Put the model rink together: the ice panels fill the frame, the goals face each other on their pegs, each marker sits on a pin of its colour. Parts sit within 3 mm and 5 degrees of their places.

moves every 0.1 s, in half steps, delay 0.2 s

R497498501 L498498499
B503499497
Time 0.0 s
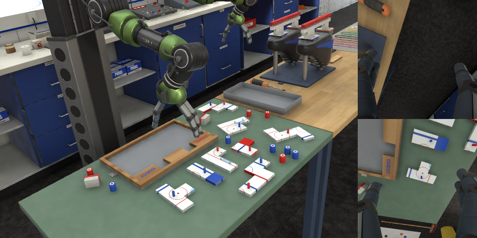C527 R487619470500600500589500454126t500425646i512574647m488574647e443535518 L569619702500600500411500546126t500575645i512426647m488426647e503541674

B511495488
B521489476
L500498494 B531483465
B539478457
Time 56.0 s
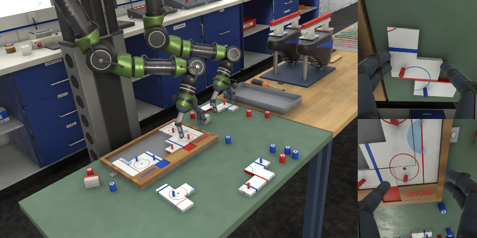C527 R499658536508600497571496570096t500443645i512556647m488556647e426576533 L536667601500600500424500436083t500549645i512448647m488448647e470580603

R483482459499488502500t500513500i500488500m500488500 L472434455505558476500
R477480442501482503500t500505500i500490500m500490500 L478420440505584465500
R476478427501478503500t500505500i500495500m500495500 L491418433503602458500
R472478415501474503500i500495500m500496500 L501432434500614460500
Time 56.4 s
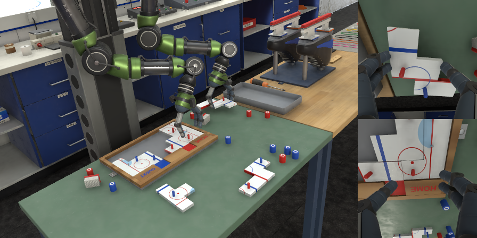C527 R497656532508600498568496573072t500456645i512545647m488545647e423577531 L534660597507600501413507450083t500549645i512448647m488448647e462579604

R470478405499472502500t500506500m500497500 L500454438499618470500
R467480400499472504500t500501500m500498500 L476476444508618486500
R466480397499472504500t500507499i500495499m500494499 L445490447515616499500
R466480397499472504500t500499500i500499500m500499500 L410500460519612501500
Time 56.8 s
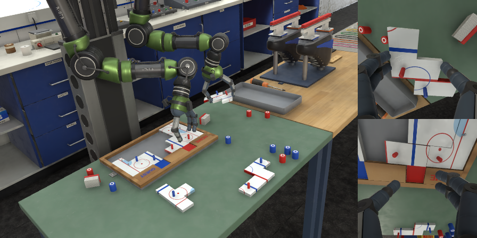C527 R492652516506600500555497584059t500462645i512538647m488538647e415579528 L534648584528595488407530520083t500549645i512448647m488448647e452577610

R466482397497472503500 L389502471516610497500
R464484397497472503500m500502500 L389504477515612499500
R465484399497472503500i500501500 L402504471516618502500
R468486404499472504500 L424506458520622503500
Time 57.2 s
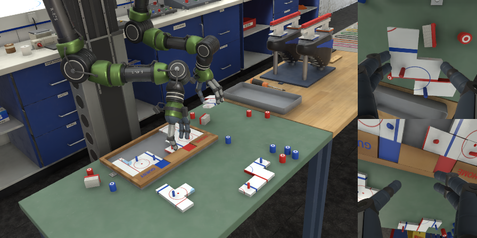C527 R488649500504600501542498591056t500463645i512536647m488536647e408580526 L522648577519596482436526572083t500549645i512448647m488449647e450575621

R473490413499474504500 L438506444522622504500
R477496425497478503500 L442506433523622500500
R480500439497484501500 L440506426522622498500
R485500456497488501500 L432506425521624495500
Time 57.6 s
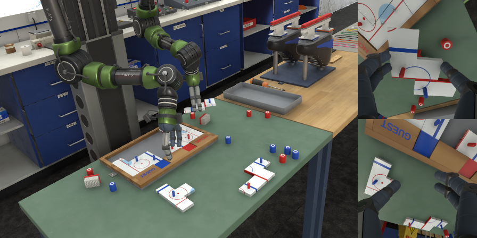C527 R481646482501600501524499597058t500462645i512537647m488537646e404580525 L505649570504599486509514599083t500549645i512448647m488449647e458574634

R488500470498492499500 L428506426517624496500
R491498484 L427508427512624496500
L429510433507624498500
R498498499 L432510431503624499500
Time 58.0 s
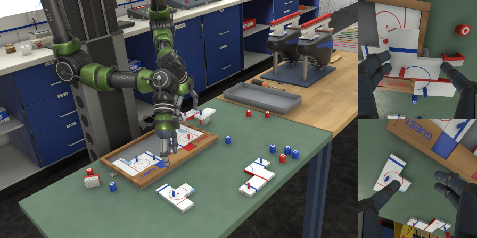C527 R479647474501600500517500599058t500462645i512537647m488537646e403580525 L494650557500600497575501567083t500549645i512448647m488448647e474576631

R500500500500500500500 L432510431500624500500
L431510429500624500500
L430514431500622500500
L435522435498610499500
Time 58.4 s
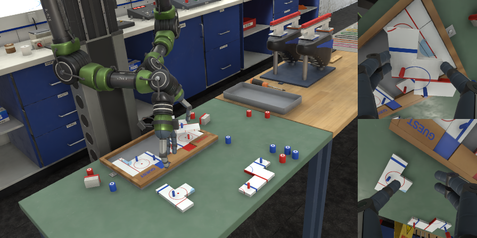C527 R479647473501600500517500599058t500462645i512537647m488537646e403580525 L482652544501600500600499498083t500549645i512448647m488448647e481577627

L444530445497594501500
L460536459497566501500
L475536476499540502500
L489526489499518502500
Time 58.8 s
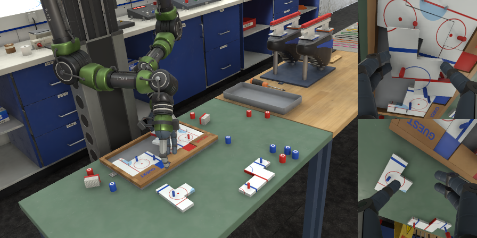C527 R479647473501600500517500599058t500462645i512537647m488537646e403580525 L472656534502600500582499442083t500549645i512448647m488448647e483578623

hold
hold
L499500502497500501500
hold
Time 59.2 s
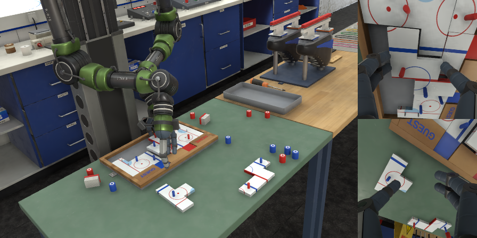C527 R479647473501600500517500599058t500462645i512537647m488537646e403580525 L469661531501600500570499428083t500549645i512448647m488448647e483579621

hold
R499498502
hold
hold
R500498504
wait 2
